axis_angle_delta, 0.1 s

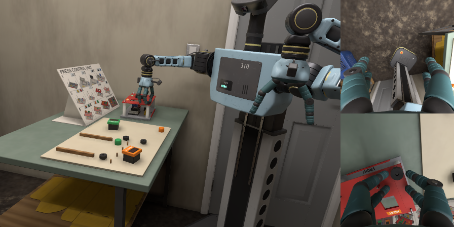R 200 -530 912, 0 0 -100, 86 52 0, 34, tips 18 -25 131, 19 25 131, -19 25 131, -19 -25 131. L 301 300 1092, 0 0 -100, 48 -88 0, 112, tips 19 66 131, 19 -66 131, -19 -66 131, -19 66 131. Base. Camera 894 606 1237, -59 -76 -28, -80 59 9

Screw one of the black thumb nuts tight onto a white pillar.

right position: 0.1 0.0 0.0; rotation: 0.00 0.00 1.00 3.3; gripper: 3.4; thumb: 0.0 0.0 0.0; index: 0.0 0.0 0.0; middle: 0.0 0.0 0.0; ring: 0.0 0.0 0.0
left position: 0.0 0.0 0.0
base: 0.0 0.0 0.0
